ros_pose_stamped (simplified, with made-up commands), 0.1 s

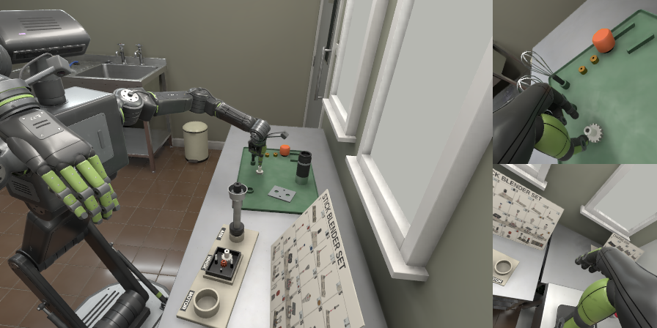R 392 -243 443, 0 0 -100, 100 0 0, 96, tips 15 -12 123, 21 106 124, 4 106 125, -13 107 122, -28 104 102. L 394 602 70, 0 0 -100, 38 -92 1, 17, tips 15 -25 124, 15 -69 126, 6 -44 74, -10 -40 66, -21 -39 59. Base. Camera 757 -478 721, -32 80 -51, 92 39 3
right_pose: {position: {x: 0.3921, y: -0.2425, z: 0.4433}, orientation: {x: -0.707, y: -0.707, z: 0.001, w: 0.001}}
right_gripper: {position: 0.0960}
right_thumb: {thumb_x: 0.0149, thumb_y: -0.0120, thumb_z: 0.1231}
right_index: {index_x: 0.0211, index_y: 0.1056, index_z: 0.1242}
right_middle: {middle_x: 0.0039, middle_y: 0.1063, middle_z: 0.1253}
right_ring: {ring_x: -0.0125, ring_y: 0.1067, ring_z: 0.1216}
right_little: {little_x: -0.0282, little_y: 0.1044, little_z: 0.1022}
left_pose: {position: {x: 0.3941, y: 0.6017, z: 0.0700}, orientation: {x: 0.981, y: 0.195, z: 0.001, w: 0.002}}
left_gripper: {position: 0.0166}
left_thumb: {thumb_x: 0.0151, thumb_y: -0.0247, thumb_z: 0.1245}
left_index: {index_x: 0.0151, index_y: -0.0688, index_z: 0.1260}
left_middle: {middle_x: 0.0059, middle_y: -0.0437, middle_z: 0.0743}
left_ring: {ring_x: -0.0096, ring_y: -0.0405, ring_z: 0.0657}
left_little: {little_x: -0.0214, little_y: -0.0387, little_z: 0.0592}
base: {forward: 0.0000, left: 0.0000, turn_left: 0.000}

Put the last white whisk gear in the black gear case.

right_pose: {position: {x: 0.3918, y: -0.2426, z: 0.4433}, orientation: {x: -0.707, y: -0.707, z: 0.000, w: 0.001}}
left_pose: {position: {x: 0.3939, y: 0.6016, z: 0.0695}, orientation: {x: 0.981, y: 0.195, z: 0.001, w: 0.002}}
left_gripper: {position: 0.0167}
left_thumb: {thumb_x: 0.0154, thumb_y: -0.0251, thumb_z: 0.1245}
left_index: {index_x: 0.0150, index_y: -0.0684, index_z: 0.1259}
left_middle: {middle_x: 0.0057, middle_y: -0.0440, middle_z: 0.0744}
left_ring: {ring_x: -0.0096, ring_y: -0.0406, ring_z: 0.0658}
left_little: {little_x: -0.0212, little_y: -0.0386, little_z: 0.0592}
base: {forward: 0.0000, left: -0.0001, turn_left: 0.000}
